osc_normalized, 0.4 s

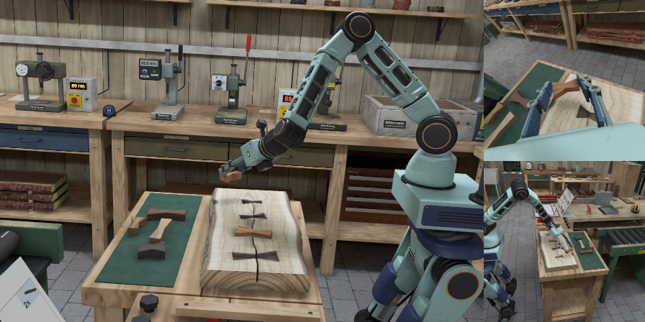R 595 -71 1025, 53 -62 -58, -76 -65 -1, 61. Base. Camera 519 1350 1477, 3 -96 -29, -100 -5 6

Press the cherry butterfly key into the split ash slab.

[-0.258, 0.075, -0.007, -0.001, 0.007, -0.526, 0.26, 0.000, 0.000, 0.000]
